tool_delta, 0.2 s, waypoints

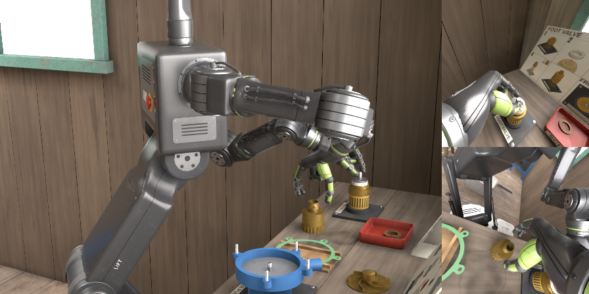R 224 546 1491, 1 100 2, -73 -1 68, 67, tips 15 6 124, 24 88 125, 6 88 125, -10 40 66, -22 39 59. L 358 520 1605, 51 71 -48, -75 11 -65, 5, tips 16 -32 125, 16 -59 127, 6 -45 63, -10 -43 56, -22 -42 51. Base. Camera 641, -1 27 96, 100 2 0

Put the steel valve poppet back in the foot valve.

R500500500500500500501t500500500i500500500m500500500r500500500l500500500 L502497480501500501526t499521499i499476498m500501503r500503504l500501503 B500500500
